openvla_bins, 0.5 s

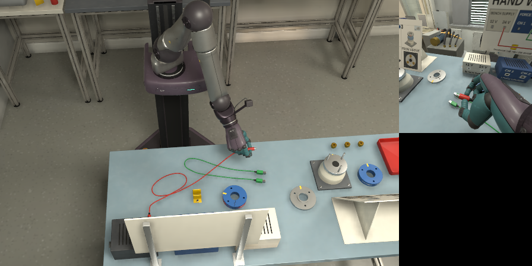R 202 70 1606, 55 50 67, -2 81 -59, 2, tips 18 34 106, 18 57 107, 6 45 65, -10 42 58, -21 41 53. Base. Camera 1471, 1 -59 -81

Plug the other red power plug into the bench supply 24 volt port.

118 137 96 126 175 182 0 128 128 128 128 128 128 128 128 127 128 128 128 128 128 128 128 128 128
